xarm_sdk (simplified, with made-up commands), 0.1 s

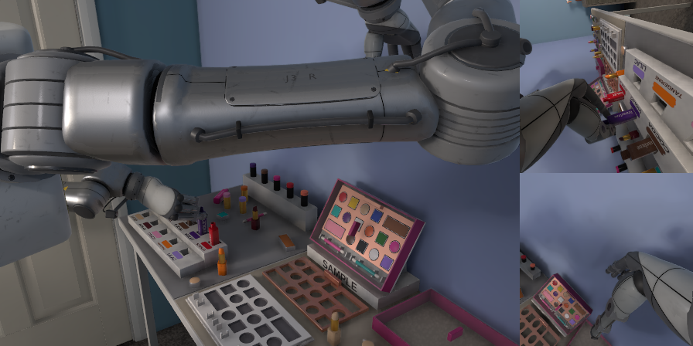R 643 -264 422, 0 0 -100, 100 0 0, 104, tips 9 -10 133, 25 112 135, 7 113 135, -11 113 131. L 500 120 97, 87 -13 -47, 14 99 -2, 7, tips 16 -33 134, 17 -64 135, 7 -49 68, -11 -46 60. Camera -79 -683 614, 64 66 -39, 71 -71 -3
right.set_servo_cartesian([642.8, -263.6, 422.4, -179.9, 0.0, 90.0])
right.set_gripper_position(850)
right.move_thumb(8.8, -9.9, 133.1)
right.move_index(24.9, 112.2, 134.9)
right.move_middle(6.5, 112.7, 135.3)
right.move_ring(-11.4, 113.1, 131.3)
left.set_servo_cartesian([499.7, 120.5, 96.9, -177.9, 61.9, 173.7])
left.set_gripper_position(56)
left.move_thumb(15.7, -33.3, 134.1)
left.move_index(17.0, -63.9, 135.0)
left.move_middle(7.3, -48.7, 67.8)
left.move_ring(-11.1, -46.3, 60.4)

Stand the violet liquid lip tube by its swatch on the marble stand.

right.set_servo_cartesian([643.1, -263.6, 422.3, -179.9, 0.0, 90.0])
left.set_servo_cartesian([499.3, 120.0, 86.1, -177.9, 61.9, 173.8])
left.set_gripper_position(0)
left.move_thumb(16.8, -42.4, 131.8)
left.move_index(18.1, -56.1, 133.0)
left.move_middle(7.3, -48.7, 67.7)
left.move_ring(-11.0, -45.5, 61.1)
